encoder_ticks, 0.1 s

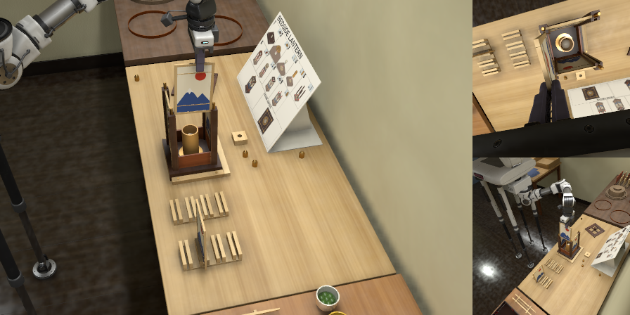R joints -33 110 79 83 68 104 -54, 760 -107 401, -5 0 -100, 0 100 0, 4. Torso joints 662. Base. Camera 545 -1330 1275, 18 69 -70, 97 -24 2
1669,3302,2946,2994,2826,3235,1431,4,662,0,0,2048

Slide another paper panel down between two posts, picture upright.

1657,3300,2941,3018,2830,3222,1421,0,662,0,0,2048
